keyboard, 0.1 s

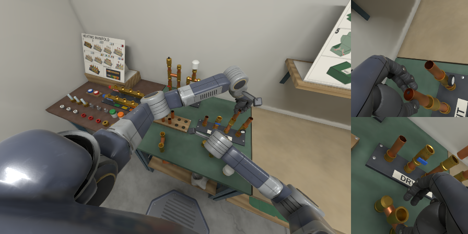R 183 560 279, 0 100 0, 51 0 86, 41, tips 15 19 124, 24 75 125, 6 75 125, -10 40 66, -22 40 59. L 320 442 397, 1 100 -1, -92 0 -40, 14, tips 14 -32 124, 24 -61 125, 6 -62 125, -10 -43 56, -22 -42 51. Base. Head 22 51. Camera 1446, 0 78 63, 100 0 0

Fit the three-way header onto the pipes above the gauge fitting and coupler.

R> f2 L> f2 x14
